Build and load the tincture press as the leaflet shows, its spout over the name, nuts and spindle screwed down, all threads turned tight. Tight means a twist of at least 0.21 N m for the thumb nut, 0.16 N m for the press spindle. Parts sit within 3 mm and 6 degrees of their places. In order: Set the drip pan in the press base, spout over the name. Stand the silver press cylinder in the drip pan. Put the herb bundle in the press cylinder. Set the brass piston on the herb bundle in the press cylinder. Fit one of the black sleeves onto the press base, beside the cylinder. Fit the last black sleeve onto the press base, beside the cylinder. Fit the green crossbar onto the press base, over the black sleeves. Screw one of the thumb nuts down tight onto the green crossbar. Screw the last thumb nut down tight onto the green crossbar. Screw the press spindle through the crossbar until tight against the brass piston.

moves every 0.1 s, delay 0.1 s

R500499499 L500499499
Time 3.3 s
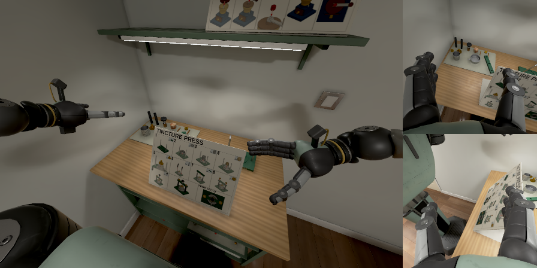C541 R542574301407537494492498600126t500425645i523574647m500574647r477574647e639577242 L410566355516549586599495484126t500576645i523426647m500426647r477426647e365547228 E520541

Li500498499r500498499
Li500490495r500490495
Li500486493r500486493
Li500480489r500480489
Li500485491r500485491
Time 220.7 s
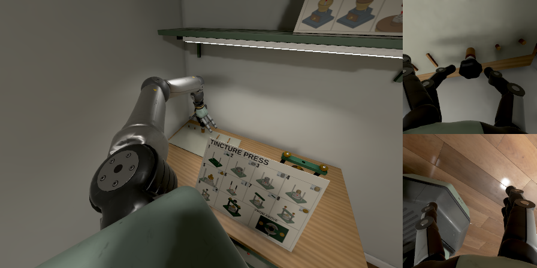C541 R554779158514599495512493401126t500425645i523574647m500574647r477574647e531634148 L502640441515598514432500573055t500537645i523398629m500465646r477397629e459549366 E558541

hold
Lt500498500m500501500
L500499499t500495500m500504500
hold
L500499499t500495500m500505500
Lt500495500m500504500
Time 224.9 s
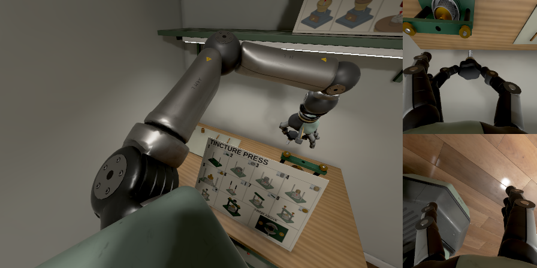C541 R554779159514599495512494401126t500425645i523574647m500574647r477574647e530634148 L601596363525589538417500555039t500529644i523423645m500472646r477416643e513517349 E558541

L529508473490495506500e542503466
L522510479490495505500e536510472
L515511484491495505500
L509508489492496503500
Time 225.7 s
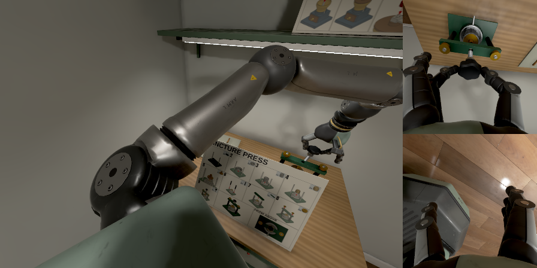C541 R554779159514599495512494401126t500425645i523574647m500574647r477574647e530634148 L618603347510598519411500546039t500529644i523423645m500472646r477416643e538521330 E558541

hold
hold
L498499501
L497499503
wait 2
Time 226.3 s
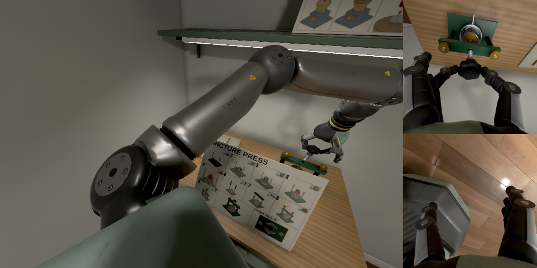C541 R554779159514599495512494401126t500425645i523574647m500574647r477574647e530634148 L618603348510598519411500545039t500529644i523423645m500472646r477416643e537521330 E558541

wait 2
L499501500
L499503501499500500500
L499504501
L500504501
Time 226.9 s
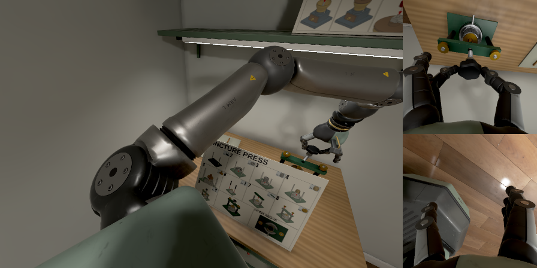C541 R554779159514599495512494401126t500425645i523574647m500574647r477574647e530634149 L618604348510598519411500546039t500529644i523423645m500472646r477416643e538522331 E558541

L499504500
L499505500
L499505500
L498504500
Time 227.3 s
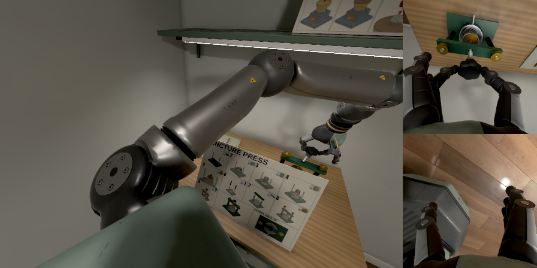C541 R554779159514599495512494401126t500425645i523574647m500574647r477574647e530634148 L618606349510598519411500545039t500529644i523423645m500472646r477416643e538524331 E558541

L498504500
L499504500499500500500
L499504499
L498505499500500500500
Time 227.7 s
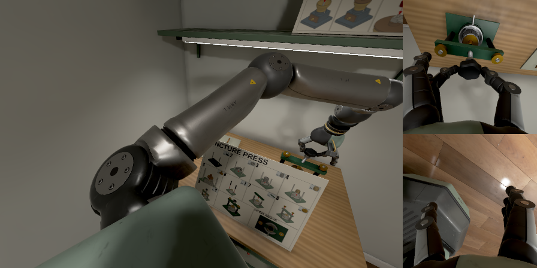C541 R554779159514599495512494401126t500425645i523574647m500574647r477574647e530634148 L618609349510598518411500545039t500529644i523423645m500472646r477416643e538525331 E558541

L498505500
L498504500
L498504500
L499504500
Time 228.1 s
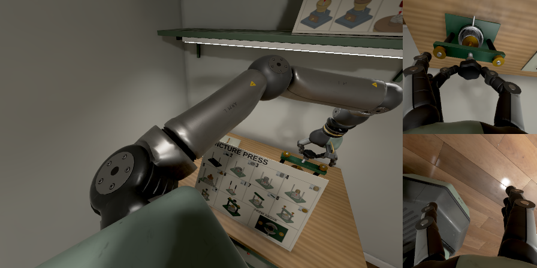C541 R554779159514599495512494401126t500425645i523574647m500574647r477574647e530634148 L618611349510598518411500546039t500529644i523423645m500472646r477416643e538526332 E558541

L499504500
L499504500
L498504500
L498503500
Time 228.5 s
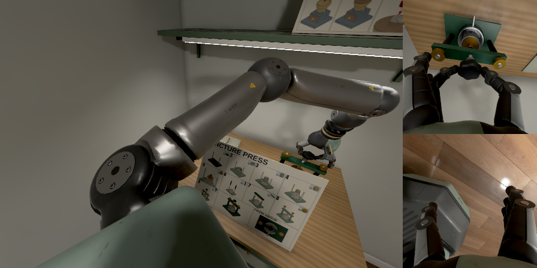C541 R554779159514599495512494401126t500425645i523574647m500574647r477574647e530634148 L618613349509598518411500545039t500529644i523423645m500472646r477416643e539527332 E558541

hold
L498500499
hold
hold
L498499500
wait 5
L498499499t500486496m500522493
L498499499499500501500t500489497m500518495
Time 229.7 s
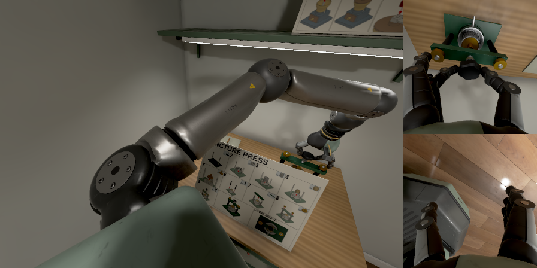C541 R554779159514599495512494401126t500425645i523574647m500574647r477574647e530634148 L618614349510598518411500545039t500529644i523423645m500472646r477416643e539528332 E558541

L498499500495500504500t500491498m500515497
L499499501491500506500t500492498m500512497
L498500501489500506500t500494499m500511498
L499500501489500505500m500510498
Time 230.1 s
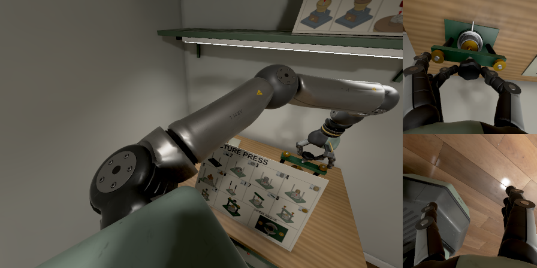C541 R554779158514599495512494401126t500425645i523574647m500574647r477574647e530634148 L618614349505599511411499545040t500529644i523423645m500471646r477416643e542530329 E558541

L499499500493500503500t500495499i500499499m500509498
Li500498499r500494496
Lt500495499i500496498r500493495
Li500496498m500508499
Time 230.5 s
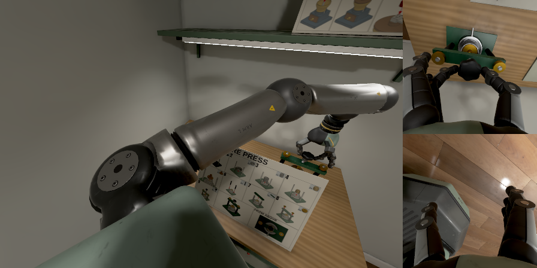C541 R553779159514599495512494401126t500425645i523574647m500574647r477574647e530634148 L618614349500600500411500545041t500530645i523421645m500471646r477416643e548535322 E558541

Li500496498r500493495
Li500496498r500493495
L498499499500502500500t500494499i500496498m500510498r500493495
L498499499500510500500t500490498i500498499m500516496
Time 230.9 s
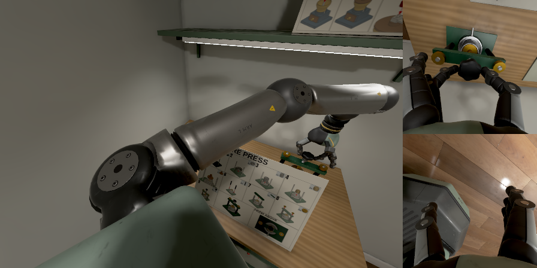C541 R554779158514599495512494401126t500425645i523574647m500574647r477574647e530634148 L619614349500600500411500546041t500530645i523417642m500471647r477414642e548535322 E558541

L498500499500521500500t500486497i500502501m500520494r500495497e499494499
L498500500500537500500t500486496i500504502r500497498
L498499500500550500500t500485496i500505503m500520494r500498499
L498500500500555500500i500504502e497492501
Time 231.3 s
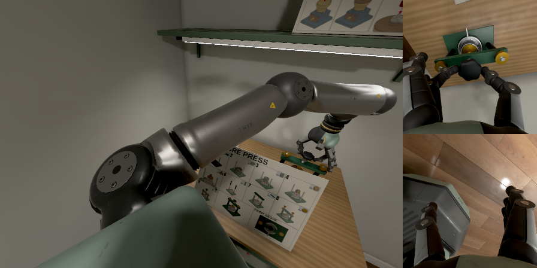C541 R554779159514599495512494401126t500425645i523574647m500574647r477574647e530634148 L619614349500600500438500579040t500530645i523418643m500472646r477411640e547532322 E558541

L498499500500557499500t500486496e499497501
L498499500500557499500e500501501
L498500500500557500500e501502499
L498499499500557500500e502501497
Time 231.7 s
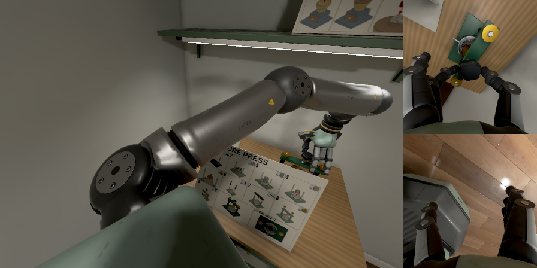C541 R554780159514599495512494401126t500425645i523574647m500574647r477574647e530634149 L618614349500600500520500598039t500530645i523421645m500472646r477411640e546530323 E558541

L499499499500557500500e502502497
L499499499500557499500e502503498
L498499499500557499500e502504499
L498499500500557499500i500501501r500501500e502503499
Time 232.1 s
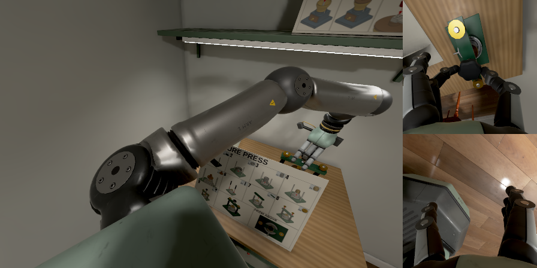C541 R554779159514599495512494401126t500425645i523574647m500574647r477574647e530634148 L618614349500600499582501558039t500530645i523421645m500472646r477410640e546530323 E558541

L499500500500557499500e502502498
L498499499501557499500r500502501e502502498
L498499499501557499500i500501500r500505503e502502498
L499500499500558500500e501501498
